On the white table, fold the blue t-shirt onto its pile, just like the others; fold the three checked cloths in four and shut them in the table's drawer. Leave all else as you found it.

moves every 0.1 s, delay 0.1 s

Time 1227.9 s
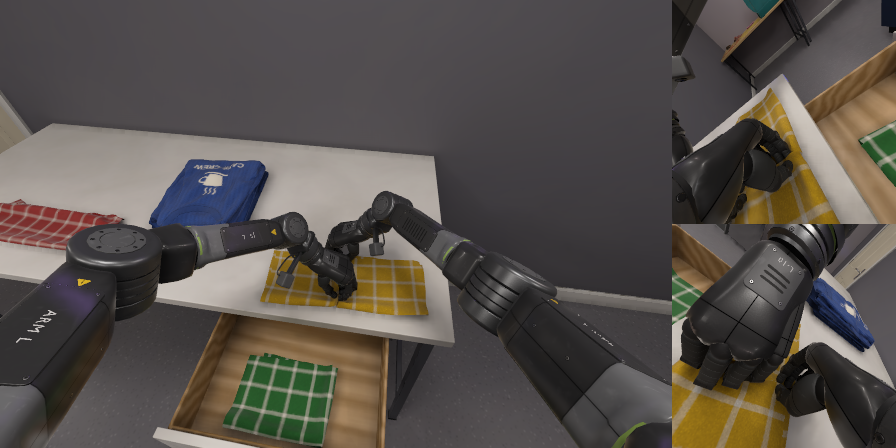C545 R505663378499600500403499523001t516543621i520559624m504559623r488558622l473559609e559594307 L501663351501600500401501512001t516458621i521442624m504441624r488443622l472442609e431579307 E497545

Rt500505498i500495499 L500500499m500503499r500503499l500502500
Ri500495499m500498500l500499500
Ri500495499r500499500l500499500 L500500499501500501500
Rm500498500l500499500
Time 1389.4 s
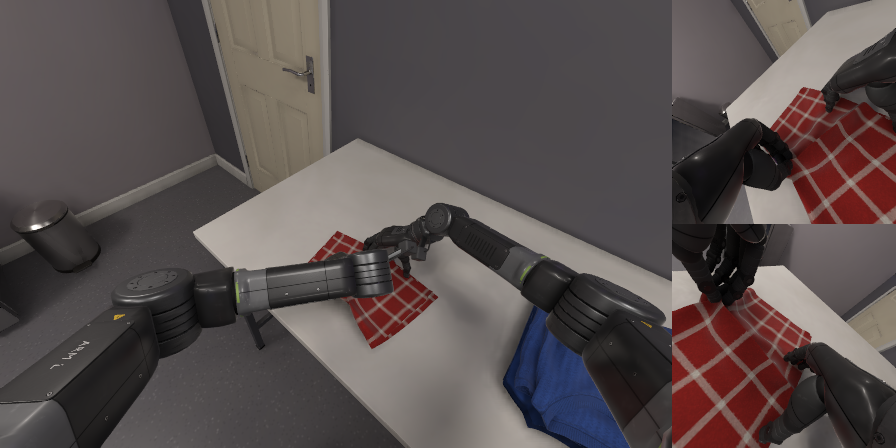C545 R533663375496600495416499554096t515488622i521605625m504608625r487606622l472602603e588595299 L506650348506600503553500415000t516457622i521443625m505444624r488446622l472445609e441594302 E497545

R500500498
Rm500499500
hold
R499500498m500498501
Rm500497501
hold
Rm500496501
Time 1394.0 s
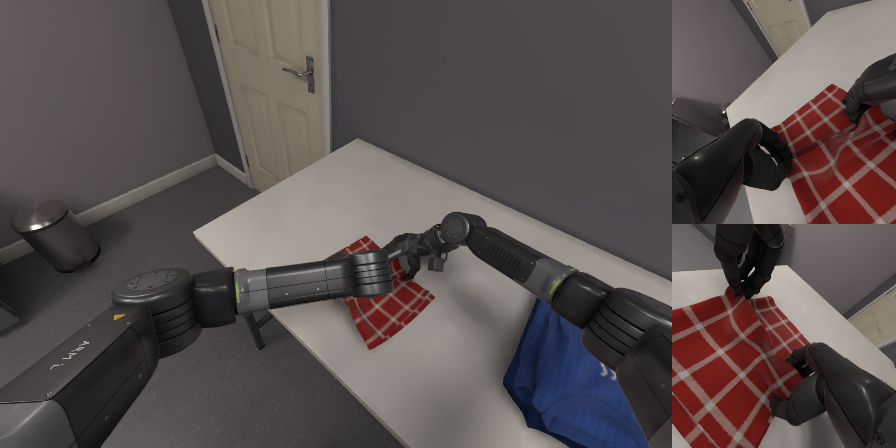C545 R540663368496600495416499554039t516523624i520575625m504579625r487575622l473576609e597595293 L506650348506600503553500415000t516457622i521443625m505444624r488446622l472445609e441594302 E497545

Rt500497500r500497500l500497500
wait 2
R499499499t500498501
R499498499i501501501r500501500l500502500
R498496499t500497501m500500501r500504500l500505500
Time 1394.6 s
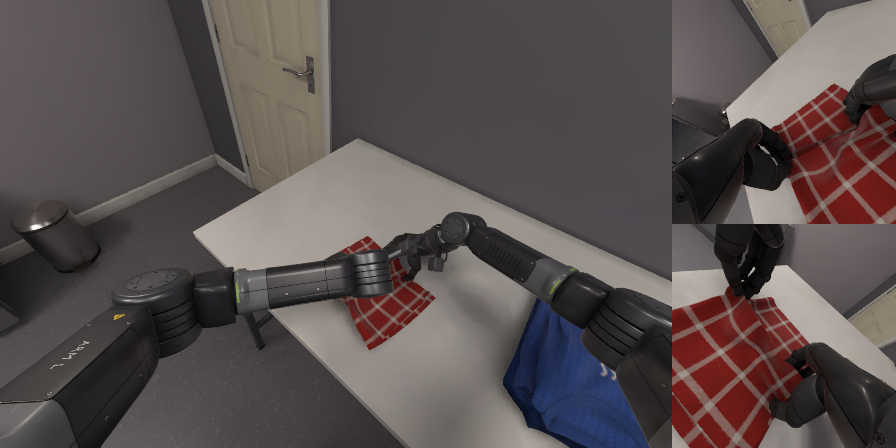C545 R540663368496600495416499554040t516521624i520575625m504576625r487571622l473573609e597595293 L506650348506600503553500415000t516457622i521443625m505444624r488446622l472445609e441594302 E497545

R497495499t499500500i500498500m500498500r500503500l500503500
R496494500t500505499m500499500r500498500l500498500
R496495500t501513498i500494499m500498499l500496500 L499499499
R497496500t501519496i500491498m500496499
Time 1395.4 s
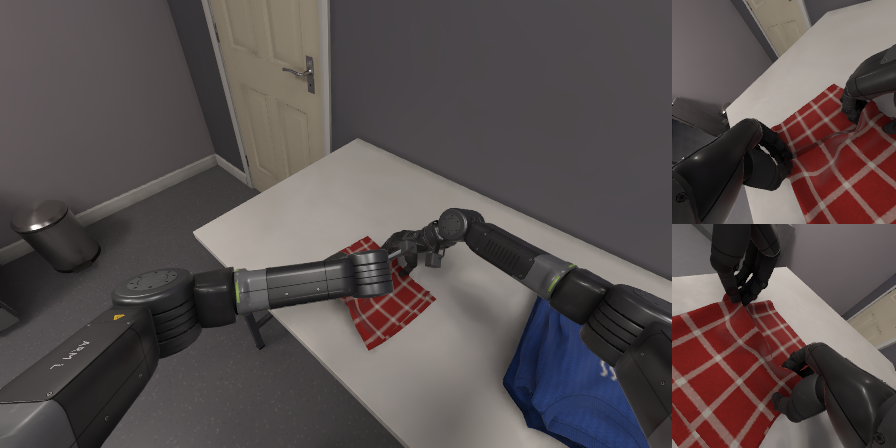C545 R538661368496600494415500553027t515528624i521569625m504571625r487569622l473572609e597594294 L506650348506600503553500415000t516457622i521443625m505444624r488446622l472445609e441594301 E497545

R496496500t501510498i500494499m500498499r500495500l500495500
Rt500502500i500498500m500497500r500498500l500498500
R498497499t500501500m500499500r500497500l500497500
Rt500506498i500496499m500497499r500497500l500497500
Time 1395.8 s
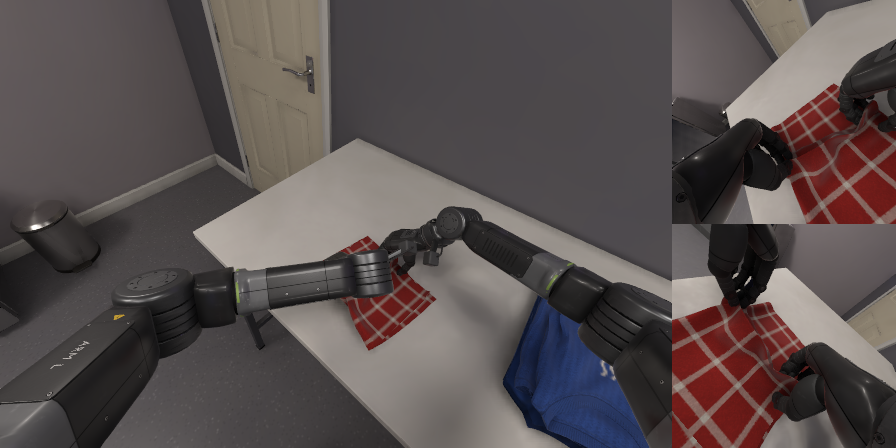C545 R537660369496600494415500553020t515532623i521564625m504568625r487565622l472567609e596594294 L506650348506600503553500415000t516457622i521443625m505444624r488446622l472445609e441594301 E497545

R499498499t501516495i500491497m500495498r500497500l500497500
Rt502517494i500491497l500498500
Rt501511496m500496499r500499500
Rt501506498i500496499r500498500l500498500
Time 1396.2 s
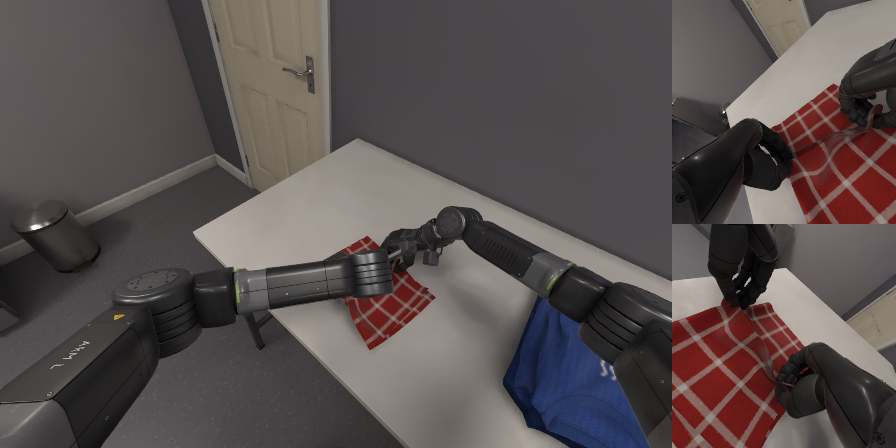C545 R537660369496600494416500553003t516543620i521558623m504563624r487562622l472564609e596594294 L506650348506600503553500415000t516457622i521443625m505444624r488446622l472445609e441594301 E497545

R498498499
Rt501506498i499495499m500498500r500498500l500498500
Rt500507498
Ri499494499m500498500r500499500l500499500
Rt501508497i500493498m500497499r500498500l500498500
hold
Rt501509497r500498500
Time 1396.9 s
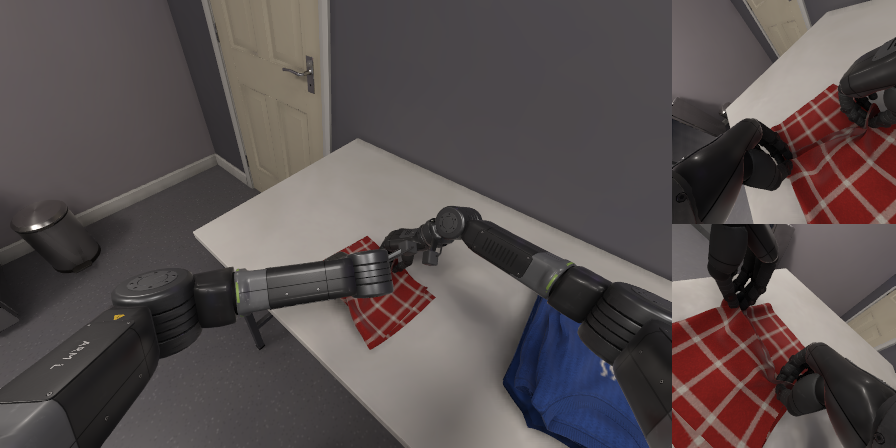C545 R537659369496600494415500553001t516543621i521558624m504560624r487558622l472560609e596594294 L506650348506600503553500415000t516457622i521443625m505444624r488446622l472445609e441594301 E497545

Rm500497500
Ri500492498
Rt501509496r500499500l500499500
Rt501510496i499491497m500496499l500498500
Ri499491497r500498500
Rt501511496
Ri500490497
Rl500499500
Rt501512495m500496498
Rr500499500
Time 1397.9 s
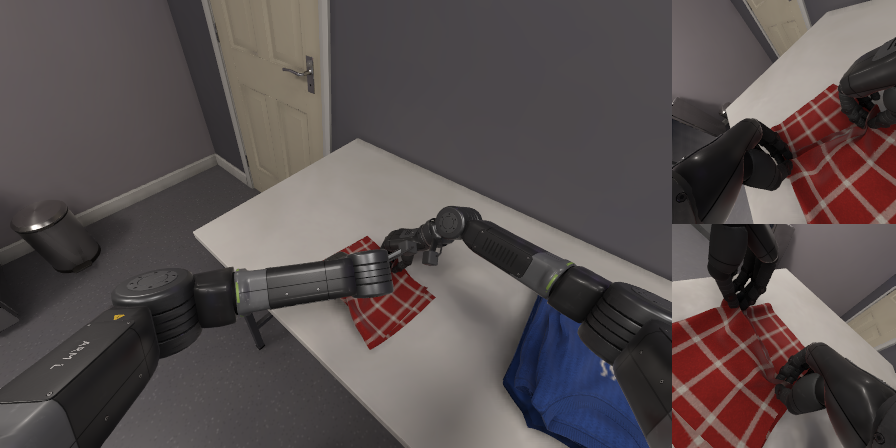C545 R537659369496600494416500553000t516543622i521558625m504559625r488554622l472556609e596594294 L506650348506600503553500415000t516457622i521443625m505444624r488446622l472445609e441594301 E497545

hold
R499497499
R498493501 L499497499
R497489502 L499495499
R496486503 L500493499
R497486502 L500493499
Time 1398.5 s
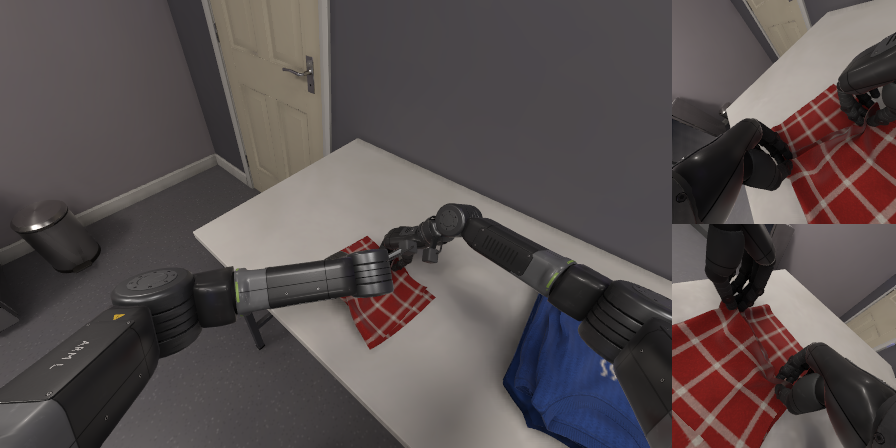C545 R537657369496600494416500553000t516543622i521558625m504559624r488554622l472556609e596593295 L506649348506600503553500415000t516457622i521443625m505444624r488446622l472445609e441594302 E497545

R497486502 L500494498
R497487502 L499494498
R497486503 L499494499
R497486502e500491506 L499494499
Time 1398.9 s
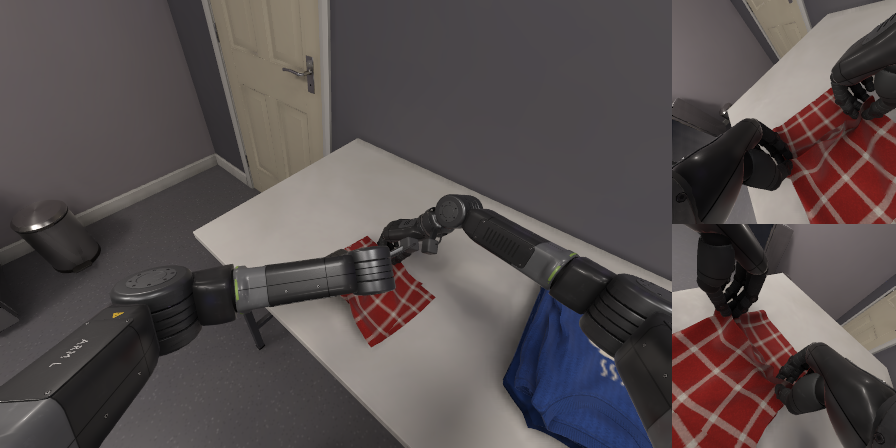C545 R536652370496600494416500554000t516543622i521558625m504559624r488554622l472556609e596591296 L506647348506600503553500415000t516457622i521443625m505444624r488446622l472445609e441593302 E497545

R497487502 L500494498
R497488502 L500494498
R497492501
R498495500 L499498499
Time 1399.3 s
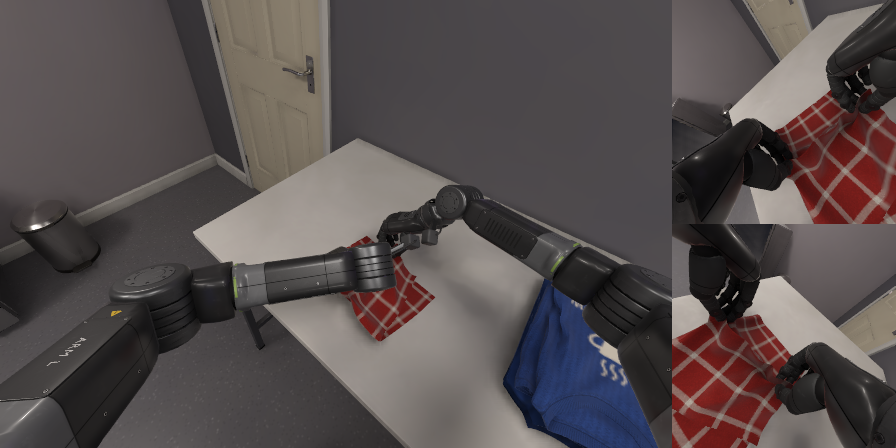C545 R535648372496600494415500553000t516543622i521558625m504559624r488554622l472556609e597588298 L506645348506600503553500415000t516457622i521443625m505444624r488446622l472445609e441592302 E497545

hold
hold
R500499499500500499500
R500502498499500497500 L499500499
R500505497497500495500 L499501499
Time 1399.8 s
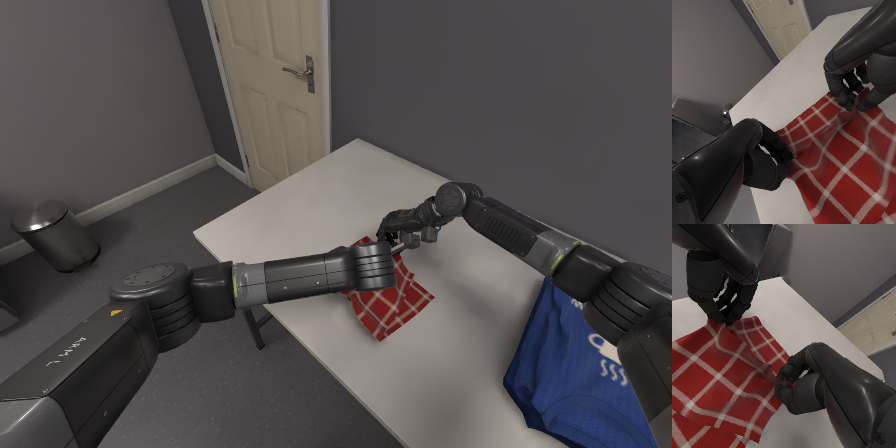C545 R535647372496600494415500553000t516543622i521558625m504559624r488554622l472556609e596588298 L506645348506600503553500415000t516457622i521443625m505444624r488446622l472445609e441592302 E497545

R500508496496500494500 L499502499
R501508496496500493500
R501508495496500493500 L499501499
R500507496496500494500 L499501499
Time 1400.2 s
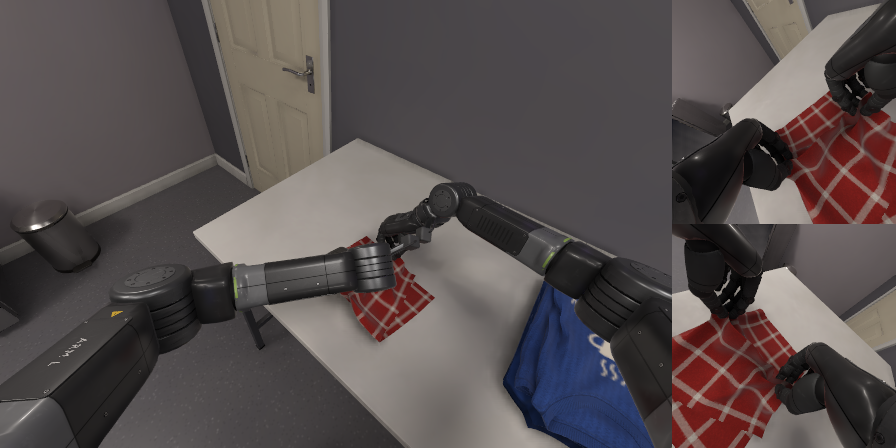C545 R536650371504599489416509553000t516543622i521558625m504559624r488554622l472556609e594587300 L506646348506600503553500415000t516457622i521443625m505444624r488446622l472445609e441593302 E497545

R501508496496500494500 L499502499
R501507496497500494500 L500502499
R501507494497500494500 L500502499
R501507494497500495500 L499501499
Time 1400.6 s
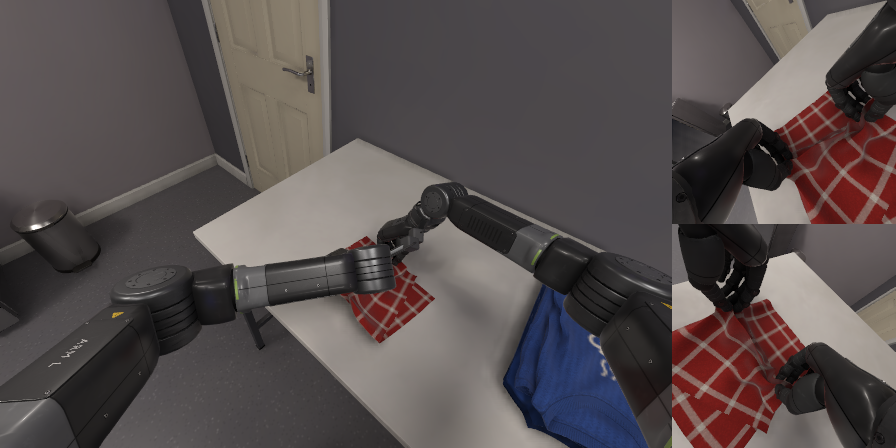C545 R536654369512598484417519552000t516543622i521558625m504559624r488554622l472556609e591587302 L506647348506600503553500415000t516457622i521443625m505444624r488446622l472445609e441593302 E497545

R501507494497500495500 L499501499
R501506494498500496500 L499502499
R501506493498500496500 L499502499
R501507493498500496500 L499502499
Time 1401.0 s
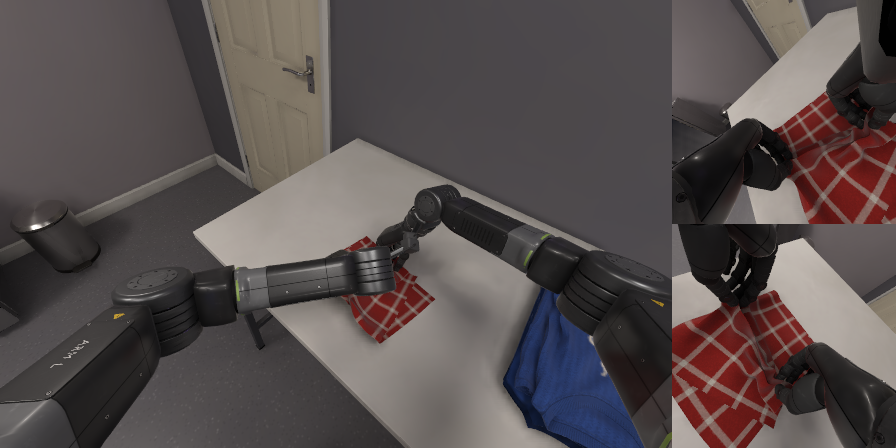C545 R537657367519596480419527552000t516543622i521558625m504559624r488554622l472556609e589587302 L507648348506600503553500415000t516457622i521443625m505444624r488446622l472445609e441594302 E497545

R501507493497500495500 L499501499
R501506494497500496500 L499502499
R500503496
R500500498500500499500
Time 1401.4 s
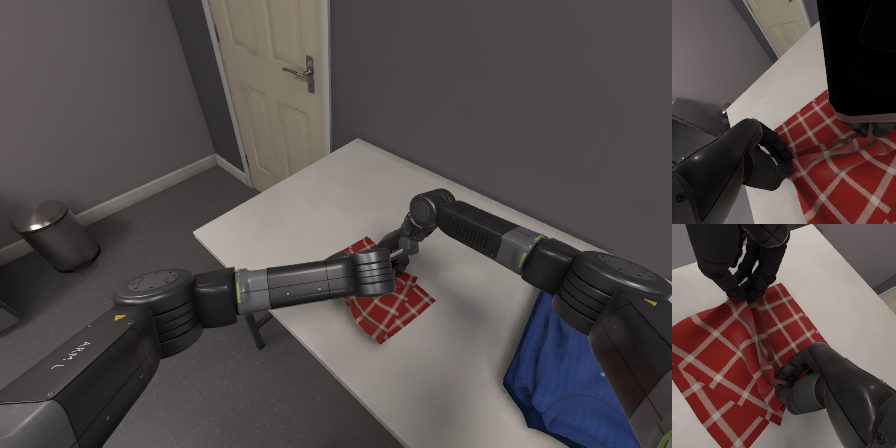C545 R538660365524594476420533550000t516543622i521558625m504558624r488554622l472556609e588588303 L507649348506600503553500415000t516457622i521443625m505444624r488446622l472445609e441594301 E497545

R499499499
hold
R499499499
R499497500501500501500
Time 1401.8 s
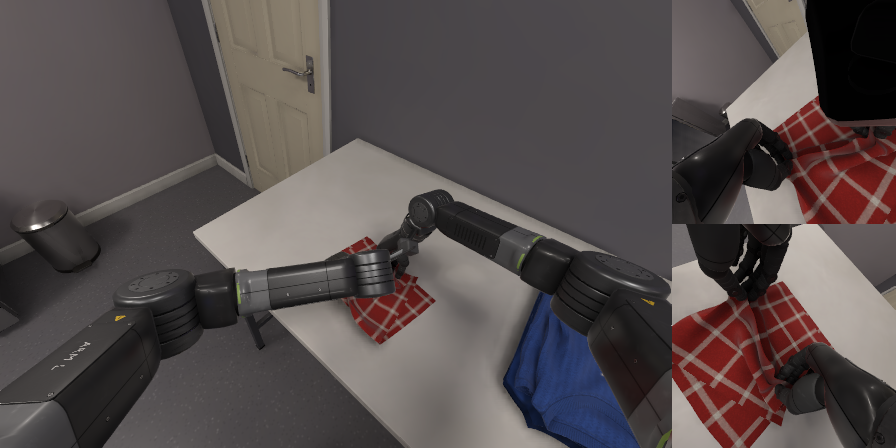C545 R539660365525594476421534550000t516543622i521558625m504558624r488554622l472556609e588588303 L507650348506600503553500415000t516457622i521443625m505444624r488446622l472445609e441594301 E497545

R498493503502500504500
R497491505504500506500
R497490506505500507500
R497490506505500507500
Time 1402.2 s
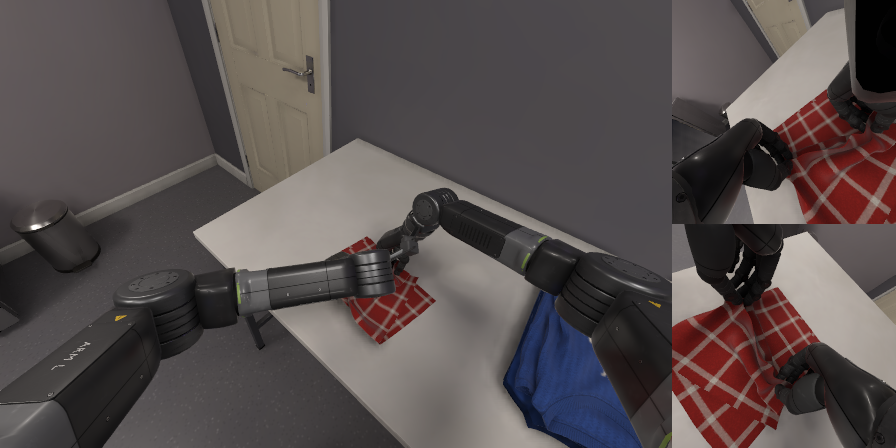C545 R538658366520596480419528551000t516543622i521558625m504558624r488554622l472556609e589588302 L507650348506600503553500415000t516457622i521443625m505444624r488446622l472445609e441594301 E497545

R497489506504500507500
R497490506504500507500
R498490506505500508500
R498491504506500510500
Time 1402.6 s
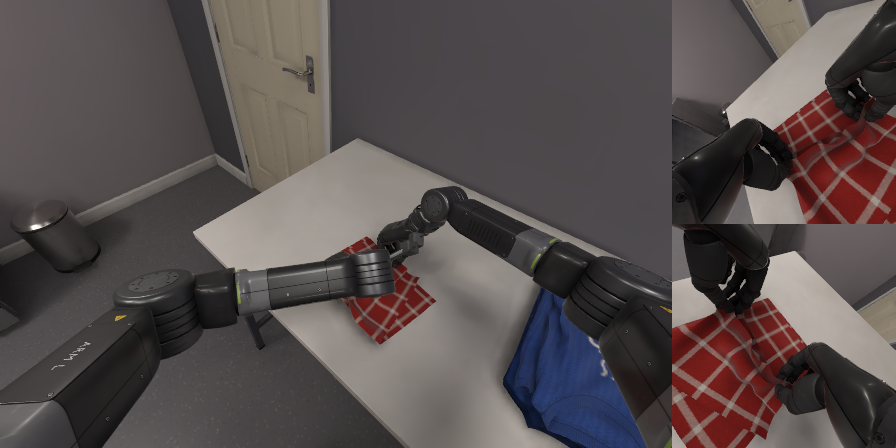C545 R536655370510598486417516553000t516543622i521558625m504559624r488554622l472556609e591588301 L507650348506600503553500415000t516457622i521443625m505444624r488446622l472445609e441594301 E497545

R498491503507500511500
R498493502506500509500
hold
hold
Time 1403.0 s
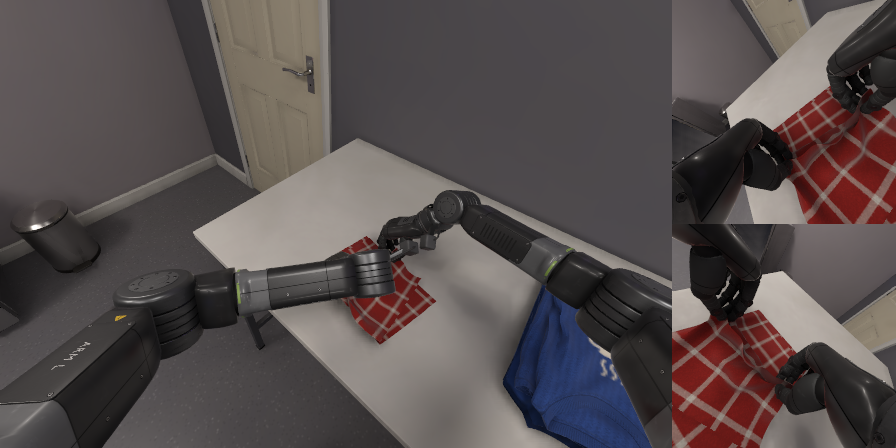C545 R535652372497600494415501553000t516543622i521558625m504559624r488554622l472556609e595590297 L506650348506600503553500415000t516457622i521443625m505444624r488446622l472445609e441594301 E497545

hold
hold
R500498499501500501500t500511496m500497499
Rt500509497i499491497
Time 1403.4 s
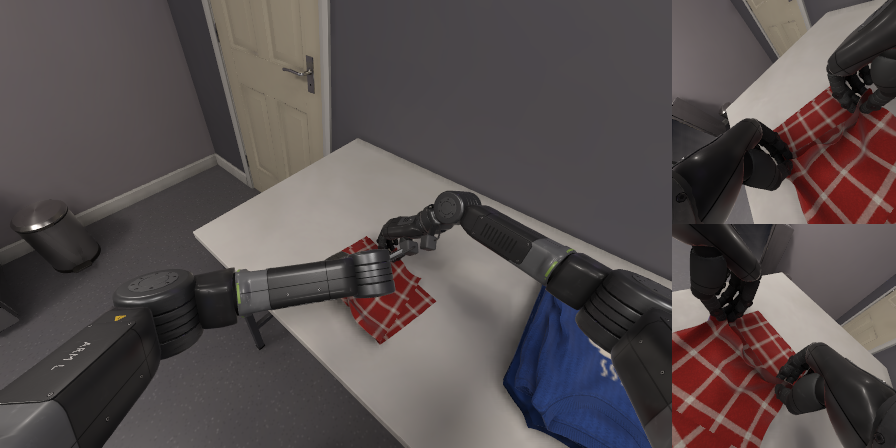C545 R535652372497600494415500553000t516543622i521558625m504559624r488554622l472556609e595591297 L506650348506600503553500415000t516457622i521443625m505444624r488446622l472445609e441594301 E497545

R500498498t500504499i499494498m500498500r500502500l500501500
Rt499496501i500499499m501500500r500505500l500505500
R499498499t499487502i500506500m500506501r500511500l499510500
R499498499501500501500t499490502i500503500m500502500r500506500l500505500
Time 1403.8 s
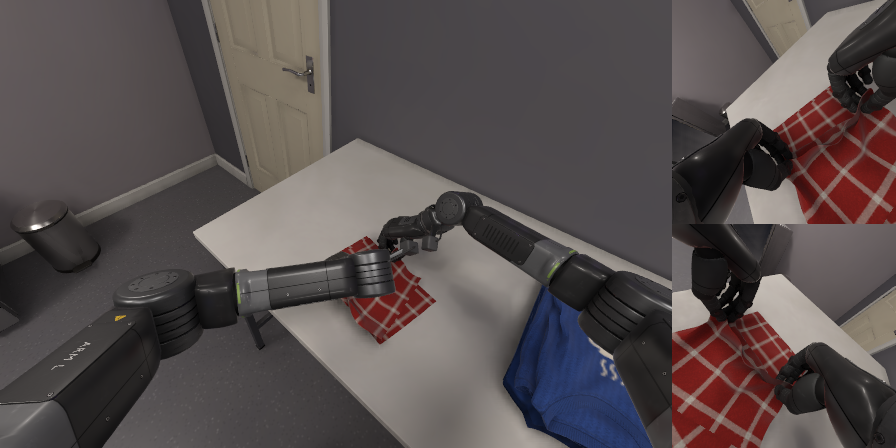C545 R536652371496600495415499553003t516541623i521558625m504559625r488557622l472559609e596591297 L506650348506600503553500415000t516457622i521443625m505444624r488446622l472445609e441594301 E497545

R499497499t499488501i500508500m500506500r500508500l501508500
Rt500496500i500502500m500501500r500502500l501502500
Rt500493500i500507500m500507500r500507500l501507500
R499497499500500501500t500498500i500502500m500503500r500502500l500502500
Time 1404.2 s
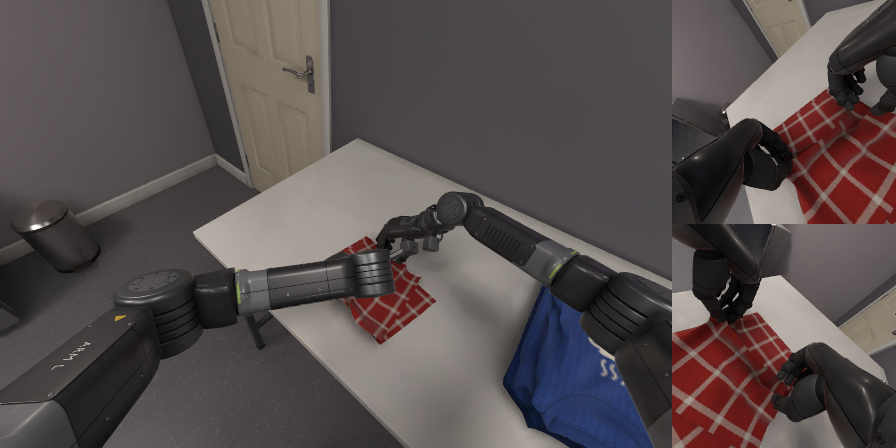C545 R536651372495600496415498553021t515529624i521565625m504564625r487565622l472567609e596591296 L506650348506600503553500415000t516457622i521443625m505444624r488446622l472445609e441594301 E497545

R500496499501500501500t500493500i500507500m500507500r500507500l500507500
R501494499501500502500t500498500i500502500m500502500r500502500l500502500
R502491498502500503500t500493500i500507500m500507500r500507500l500507500
R503487498503500505500t500497500i500502500m500502500r500502500l500502500
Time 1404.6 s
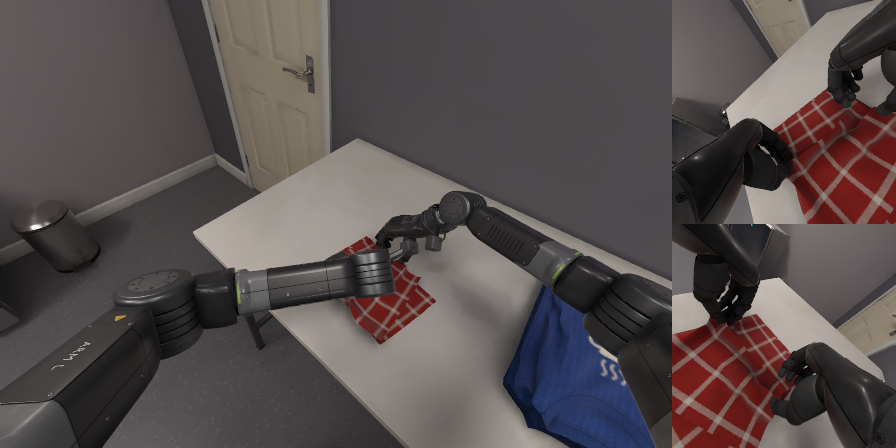C545 R536650372492600496416495553032t515524624i521570625m504570625r487571622l472573609e597591295 L507650348506600503553500415000t516457622i521443625m505444624r488446622l472445609e441594301 E497545

R504486498504500505500t500493500i500506500m500506500r500506500l500506500
R504486498504500505500e511497494
R503491498 Le500497502
R501495499501500502500t500499500
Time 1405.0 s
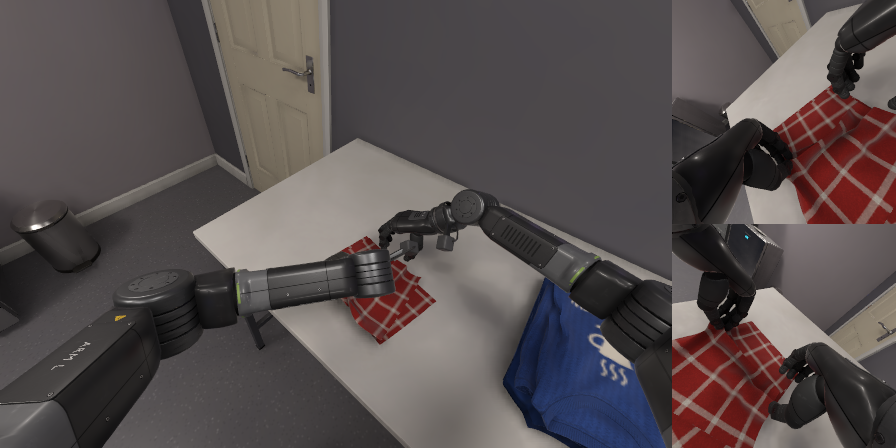C545 R537645371486599502416487553045t515517624i521577625m504577625r487577622l472579610e601590293 L506649348506600503553500415000t516457622i521443625m505444624r488446622l472445609e441594301 E497545

hold
hold
hold
R497504500498505499500t500498500i500503500m500502500r500502500l500503500 L498499499502501497500
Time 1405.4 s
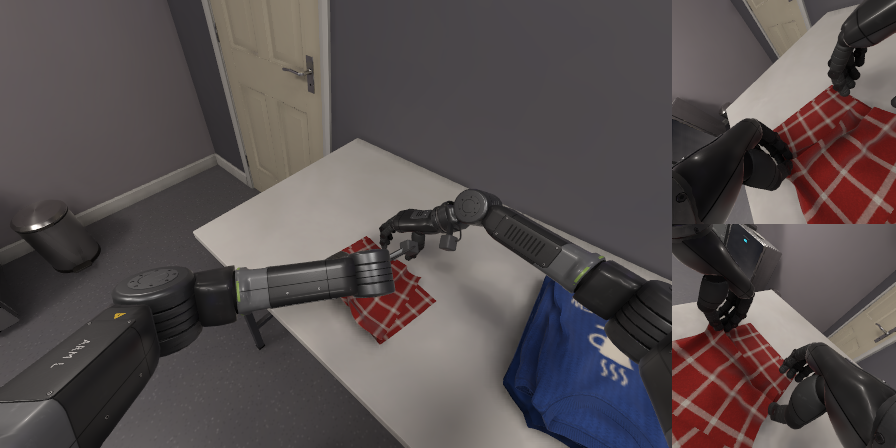C545 R538644371485599502416486553046t515516624i521577625m504577625r487578622l472579610e602590292 L506649348506600503553500415000t516457622i521443625m505444624r488446622l472445609e441594302 E497545

R496509501496510498500t500497500m500503500r500503500 L498499498504502494500
R495511501496512497500t500495500i500504500m500504500r500504500l500504500 L497499498505503493500
R495511501496513497500t500498500i500502500m500502500r500502500 L498499498504503493500
R496511500496513497500t500496500i500504500m500504500r500504500l500504500 L498499498504502493500
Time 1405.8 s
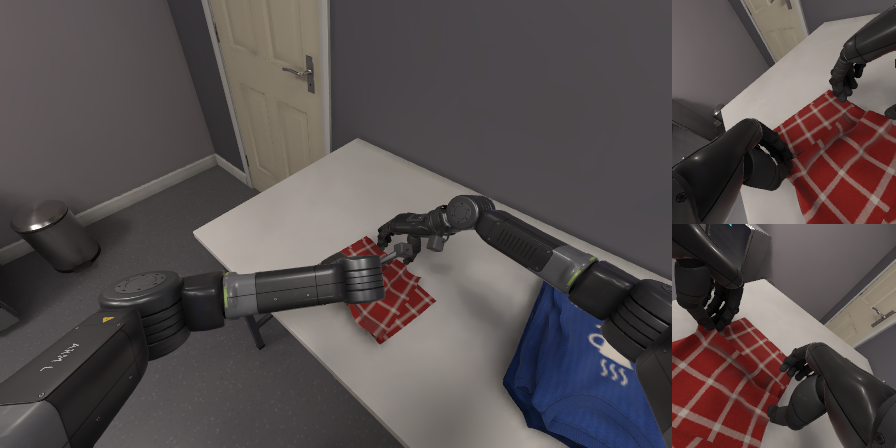C545 R537648372488599499423491564053t515513624i521581625m504581625r487581622l472584610e601590293 L506649348513599508550500413000t516457622i521443625m505444624r488446622l472445609e437595301 E497545

R497511500496512497500t501498500i500502500m500502500r500502500l500502500 L499499498504502493500
R497512500497510498500t501497500i500503500m500503500r500503500l500502500 L499499499
R497512500498509498500 L499499499501501498500
R497513499499509498500t500498500r500502500
